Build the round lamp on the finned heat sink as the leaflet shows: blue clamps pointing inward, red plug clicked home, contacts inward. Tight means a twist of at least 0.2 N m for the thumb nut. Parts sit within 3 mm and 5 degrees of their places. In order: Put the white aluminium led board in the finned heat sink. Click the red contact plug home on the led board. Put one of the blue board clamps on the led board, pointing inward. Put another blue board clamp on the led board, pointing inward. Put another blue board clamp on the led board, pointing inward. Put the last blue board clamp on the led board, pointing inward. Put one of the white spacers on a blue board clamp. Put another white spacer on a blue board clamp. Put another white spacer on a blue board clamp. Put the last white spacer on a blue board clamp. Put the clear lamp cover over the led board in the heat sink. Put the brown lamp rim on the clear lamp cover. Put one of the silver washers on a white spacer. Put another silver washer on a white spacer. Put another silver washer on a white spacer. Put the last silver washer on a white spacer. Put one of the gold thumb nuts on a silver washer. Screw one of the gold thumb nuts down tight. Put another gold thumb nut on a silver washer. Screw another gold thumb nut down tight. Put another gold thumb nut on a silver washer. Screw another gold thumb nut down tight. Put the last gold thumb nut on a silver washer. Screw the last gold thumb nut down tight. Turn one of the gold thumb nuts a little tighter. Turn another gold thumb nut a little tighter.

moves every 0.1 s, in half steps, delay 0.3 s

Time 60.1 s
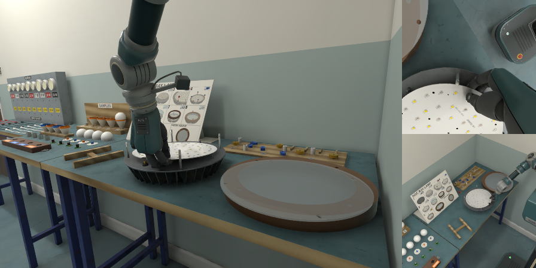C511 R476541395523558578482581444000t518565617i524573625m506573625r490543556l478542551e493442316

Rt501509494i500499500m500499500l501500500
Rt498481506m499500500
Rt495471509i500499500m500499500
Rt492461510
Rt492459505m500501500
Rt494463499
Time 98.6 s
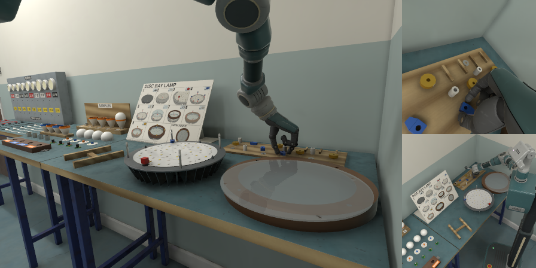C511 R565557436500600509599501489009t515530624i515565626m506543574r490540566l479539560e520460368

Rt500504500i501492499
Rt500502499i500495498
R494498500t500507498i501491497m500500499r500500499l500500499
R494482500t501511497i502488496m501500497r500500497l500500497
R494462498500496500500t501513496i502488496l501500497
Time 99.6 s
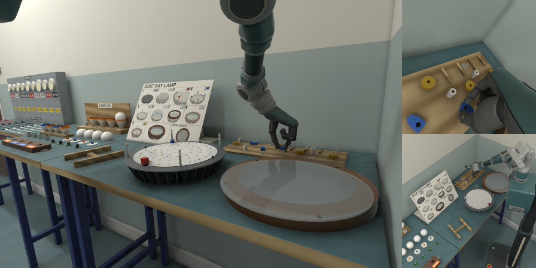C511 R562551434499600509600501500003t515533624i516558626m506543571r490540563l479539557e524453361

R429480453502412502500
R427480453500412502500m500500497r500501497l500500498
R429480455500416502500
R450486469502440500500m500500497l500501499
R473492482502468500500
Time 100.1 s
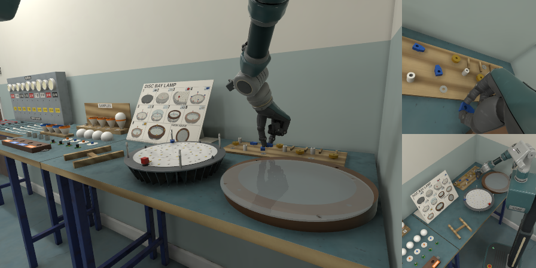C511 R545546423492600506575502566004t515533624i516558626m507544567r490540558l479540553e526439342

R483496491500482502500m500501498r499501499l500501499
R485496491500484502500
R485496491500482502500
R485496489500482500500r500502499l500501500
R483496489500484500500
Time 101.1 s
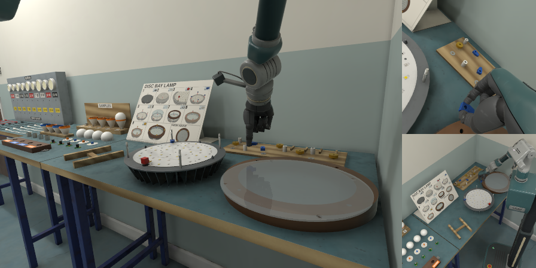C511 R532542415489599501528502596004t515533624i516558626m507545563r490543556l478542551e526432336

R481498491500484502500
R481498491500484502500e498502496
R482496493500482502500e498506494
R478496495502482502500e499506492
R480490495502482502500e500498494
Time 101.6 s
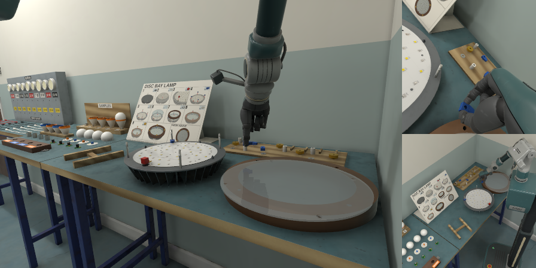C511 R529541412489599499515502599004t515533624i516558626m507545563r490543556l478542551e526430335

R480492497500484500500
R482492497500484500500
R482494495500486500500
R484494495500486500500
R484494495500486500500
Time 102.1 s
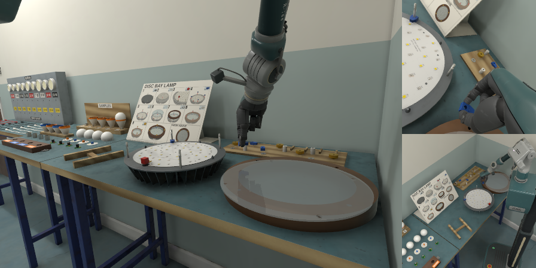C511 R526540410489599498500502600004t515533624i516558626m507545563r490543556l478542551e526430334

R477492489500476500500
R454486473500448500500
R434480462502424500500
R427480455500414502500
R425480453500412502500
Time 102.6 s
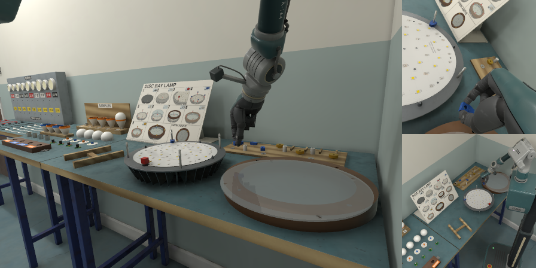C511 R521539407489599496481502598004t515533624i516558626m507545563r490543556l478542551e525429332

R425480453500412502500
R425480453500412502500
R425480453500412500500
R427480453500416500500
R435482456498424500500
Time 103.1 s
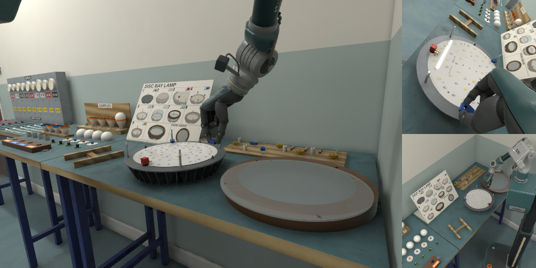C511 R502533395493599490417500555004t515533624i516558626m507545563r490543556l478542551e525429332

R448490465498436500500
R465506478500460500500
R483516489500480500500
R492512496
hold
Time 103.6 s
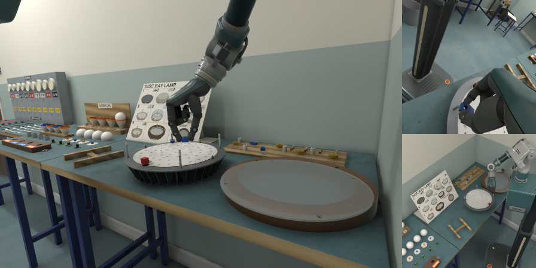C511 R486530384500599488401499490004t515533624i516558626m507545563r490543556l478542551e526432336

hold
R494506508
R491514513
R493518512
R498516504500500500500
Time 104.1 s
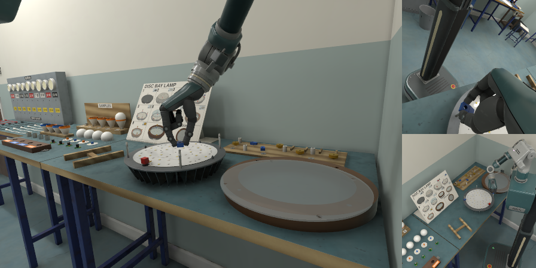C511 R485532384500599488401499485004t515533624i516558626m507545563r490543556l478542551e526434337

R498510500
hold
hold
Rt502512497i501489497
R498502498t502511497i501490497
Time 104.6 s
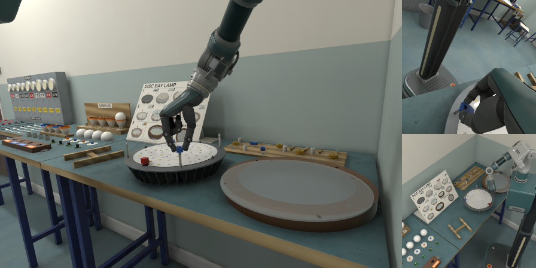C511 R484536386500599488401498485004t515533624i516558626m507545563r490543556l478542551e526437340

R498522498502498500500t502510497i501491497
R498542498502496500500t501508498i501492498
R498548498t501507498r500500501
R496542500500496498500i501493498m500500501r500499501
R496524500t500506498m500500502r500499502l501499501
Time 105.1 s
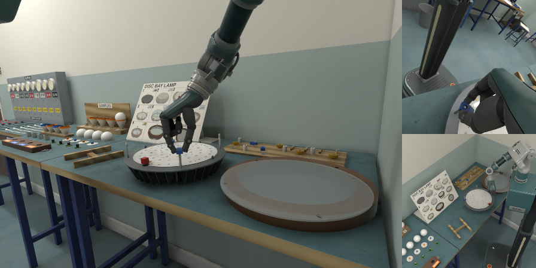C511 R484539386500599489401498484004t516533624i516559626m507545563r490543556l478542551e526440341

Ri501493498
Ri501494498m500500502l501499502
Ri501495498r500500501
Rt500505499i500496499
Rt500501500i500498500l500500499
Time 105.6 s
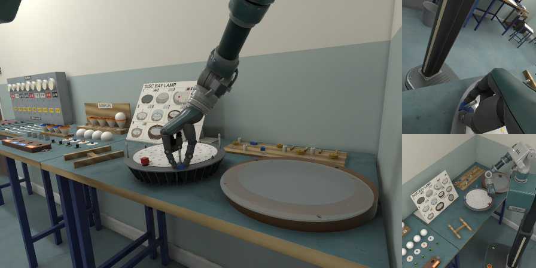C511 R484546386501599489402499482005t516532624i516559626m507545564r490542557l479541552e526443344

Rt500499500i500500501m500500499r500500499
Rt500499500i500501500
Rt500499500i499503500
Rt500498500i499504500
R498498500t500494500i499509500m500500501r500500501l500500501
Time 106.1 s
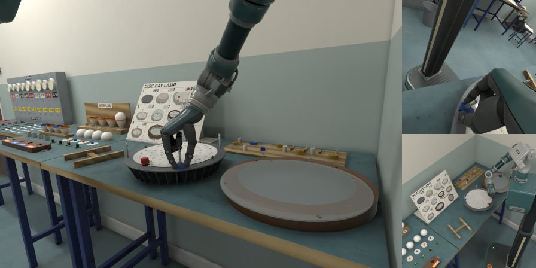C511 R484546386501599489402499482006t516530625i516559626m507545565r490542558l478541552e526443344

R498484504t500493500i499512499m500500502r500500502l500499504
R495468512t500496500i500511499m500497505r500497504l500499503
R495470522t499500500i500503500m500498505r500498506l501498503
R494484530t500502500i500498500m499500506l501499503
R495494522m499501505
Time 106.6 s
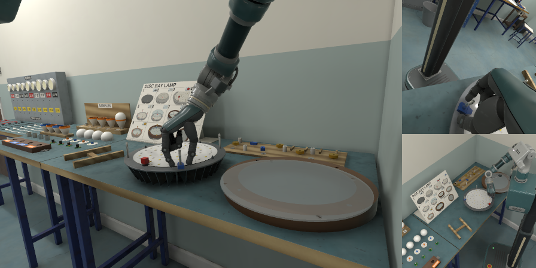C511 R484543387501599489402499482018t515524625i515570625m507544567r490541560l478540555e526442343

R498498508t500501500m500500502r500500502
Rm500500502r500500502l500500502
hold
hold
hold
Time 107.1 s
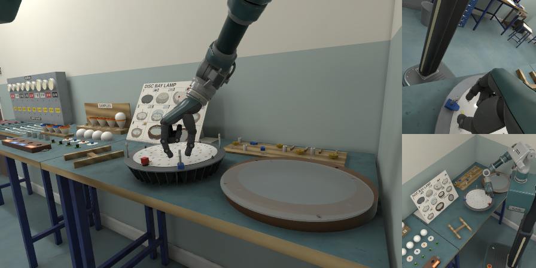C511 R484541391501599489402499482015t515526625i515569625m506543573r490540565l479539558e526443345

R496480500
R496458498
R498436498
R498424498
R496420500
R496426500
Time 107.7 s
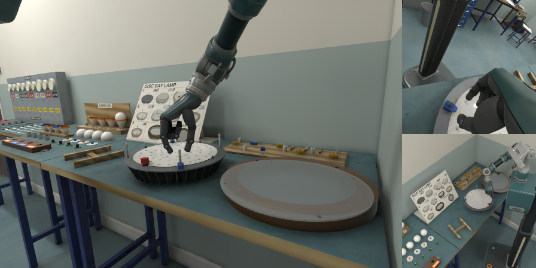C511 R484533391501599489402499482015t515526625i515569625m506543574r490540566l479539559e527439342

R496442498
R498458498
R498478500
hold
hold
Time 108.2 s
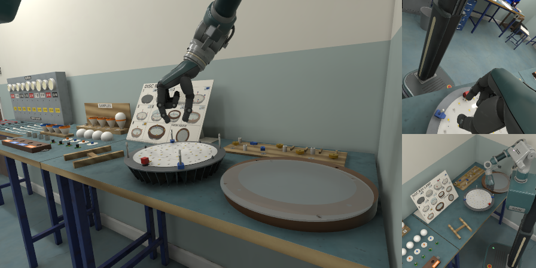C511 R483517391501599489402499482015t515526625i515569625m506543574r490540566l479539559e526431336

hold
R496498498
hold
R498498498500502500500
R500500500
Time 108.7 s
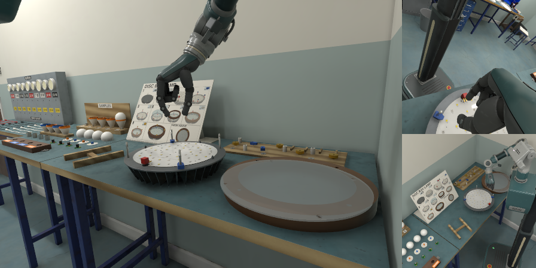C511 R483515391501599489402499482015t515526625i515569625m506543574r490540566l479539559e526431336

R500502498496504498500
R502504498494508494500
R506504500493510492500
R508504501489512489500
R510504501487516487500
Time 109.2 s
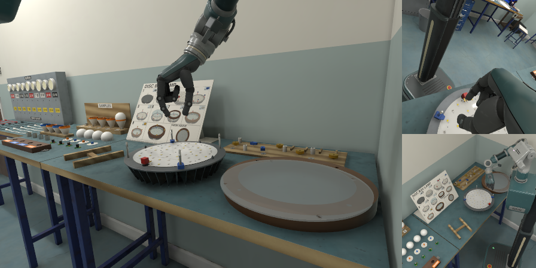C511 R484515391503599487401501485015t515526625i515569625m506543574r490540566l479539559e526431336

R512506501487520485500
R512506501485524483500
R514508501483526481500
R518508503481530479500
R518508503481534477500
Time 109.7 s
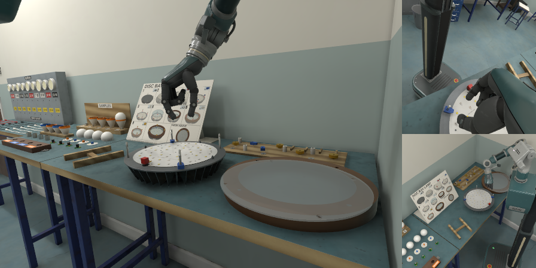C511 R488517391512596473401512501015t515526625i515569625m506543574r490540566l479539559e526433338

R518508505482536473500
R520508507480540471500
R521510511482544471500
R521510513484546469500
R521510515484550467500
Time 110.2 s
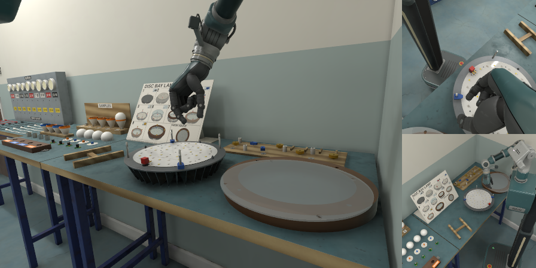C511 R494519392521585452411537527015t515526625i515569625m506543574r490540566l479539559e527436341

R519508517486552465500
R521508519490554463500
R523510523492558463500
R522510527494560464500
R522512529496562464500
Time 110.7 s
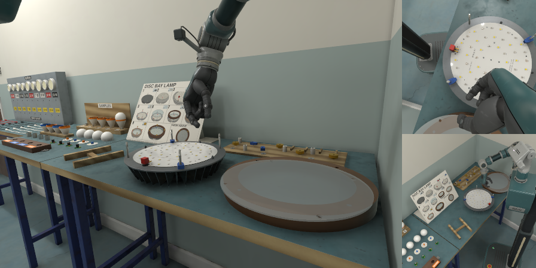C511 R500521396517571431447565554015t515526625i515569625m506543574r490540566l479539559e527440345

R522512531500562462500e501504520
R524510534504562462500e499508520
R526508538508564462500e499510518
R524510538510564465500
R528508540514562465500
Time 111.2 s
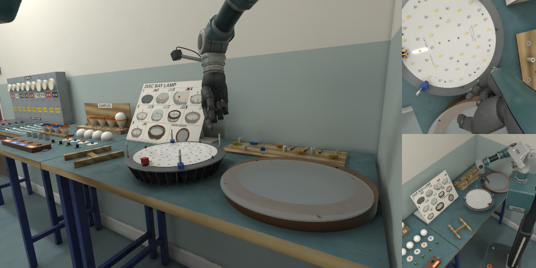C511 R507525405497567426514574566015t515526625i515569625m506543574r490540566l479539559e527443351

R528506540516562465500
R527504542518562467500
R529502542520558469500
R530500540522556469500
R530498538524554469500
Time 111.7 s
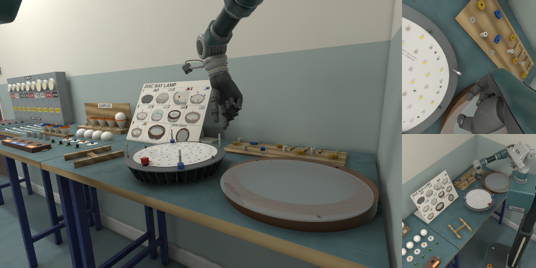C511 R514527416482579441565555553015t515526625i515569625m506543574r490540566l479539559e526446356

R528496538526550472500
R528494536526548476500e497506518
R526494534525544478500e497504518
R524492532525540478500e497506514
R524490528525538480500e497506512
